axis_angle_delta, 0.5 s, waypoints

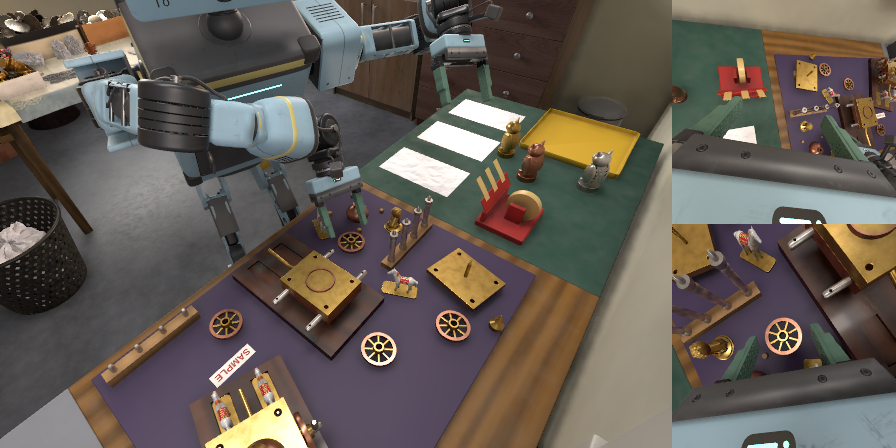R 441 88 830, 56 -3 -83, -4 -100 1, 72. L 440 391 1047, 64 -17 -75, -6 -98 18, 110. Base. Camera 929 -213 1399, -62 35 -70, 52 86 -3

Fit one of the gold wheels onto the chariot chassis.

right position: 1.1 0.5 -4.1; rotation: 0.17 -0.95 0.26 1.7
left position: 0.0 0.0 0.0
base: 0.0 0.0 0.0
